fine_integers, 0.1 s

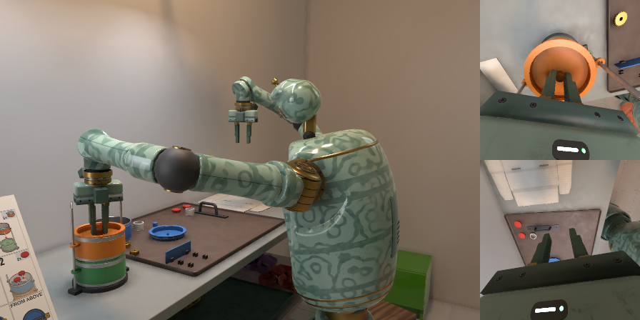R 462 -356 308, -1 0 -100, -100 -1 1, 36. L 577 388 139, 2 0 -100, -65 -76 -1, 16. Base. Camera -100 1202 462, 34 -93 -14, -94 -35 1
46170,-35564,30770,22243,-22124,-44,3577,57653,38751,13913,-29443,10811,-266,1623,0,0,0

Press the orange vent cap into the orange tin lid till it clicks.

46385,-35451,30768,22229,-22109,-48,3577,57631,38739,13654,-29527,10841,-19,2623,-3,-6,2
